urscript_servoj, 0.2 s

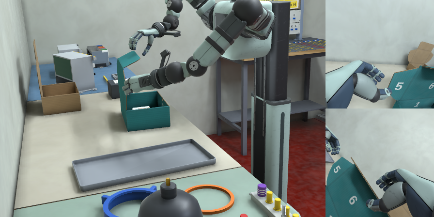R joints 144 15 46 137 38 50 2, 482 -29 291, 51 20 -84, 80 27 54, 40, tips 12 13 105, 18 65 105, 3 66 105, -10 66 103. L joints 120 54 17 97 -31 -11 -8, 565 220 205, 8 -89 -44, -100 -9 -1, 27, tips 12 -20 105, 17 -59 106, 3 -59 106, -10 -59 102. Torso joints 773. Base. Camera 824 1570 537, -25 -92 -29, -96 27 -5
servoj([2.5144, 0.2609, 0.8048, 2.3861, 0.6720, 0.8667, 0.0427]) # right
rq_move(128) # right
set_thumb([0.012, 0.013, 0.105]) # right
set_index([0.018, 0.065, 0.105]) # right
set_middle([0.003, 0.066, 0.105]) # right
set_ring([-0.010, 0.066, 0.103]) # right
servoj([2.1026, 0.9385, 0.2905, 1.6955, -0.5349, -0.1955, -0.1432]) # left
rq_move(170) # left
set_thumb([0.012, -0.020, 0.105]) # left
set_index([0.017, -0.059, 0.106]) # left
set_middle([0.003, -0.059, 0.106]) # left
set_ring([-0.010, -0.059, 0.102]) # left
set_torso([0.773])
set_base([0.000, 0.000, 0.0000])

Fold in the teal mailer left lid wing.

servoj([2.4922, 0.6262, 0.6323, 2.3940, 0.2628, 0.7547, -0.3817]) # right
set_thumb([0.012, 0.014, 0.105]) # right
servoj([2.0982, 0.9346, 0.2939, 1.6926, -0.5356, -0.1924, -0.1420]) # left
set_thumb([0.013, -0.020, 0.104]) # left
set_index([0.018, -0.060, 0.106]) # left
set_middle([0.003, -0.060, 0.105]) # left
set_base([0.000, 0.000, -0.0001])
